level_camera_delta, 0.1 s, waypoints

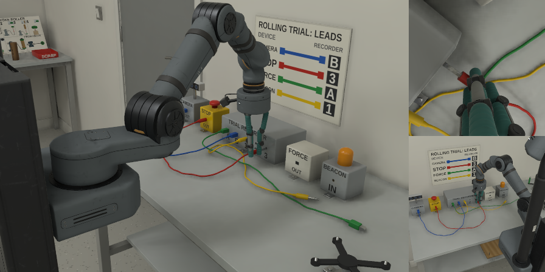R 155 553 1258, 4 100 2, 47 0 -89, 19. Base. Camera 604, 0 37 93, 100 0 0

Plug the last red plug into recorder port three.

R507500504501501499490 B500500500
